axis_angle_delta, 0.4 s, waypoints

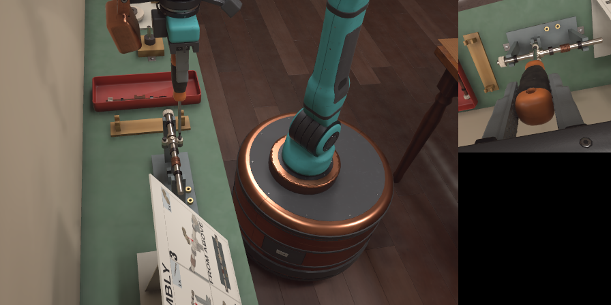R 597 217 1179, -1 0 -100, 16 99 0, 31. Camera 783 827 1684, -29 -59 -75, -93 36 8

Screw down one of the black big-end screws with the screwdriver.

position: 0.3 0.3 -0.1; rotation: -0.01 0.00 -1.00 56.3; gripper: 0.0
